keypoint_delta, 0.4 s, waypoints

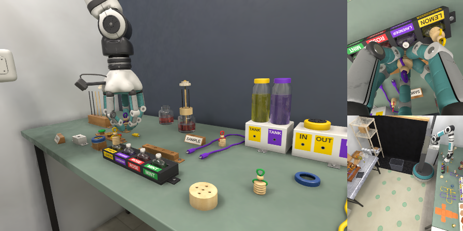R -139 134 528, 0 100 0, 45 0 89, 18, tips 0 -17 146, 16 -5 145, 10 13 145, -10 14 145, -16 -6 145. Base. Camera 249, -1 21 98, 100 5 0

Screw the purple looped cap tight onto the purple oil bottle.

R501513501506500514493500487t500508496i489503494m494488493r507490493l512504493 B500500500
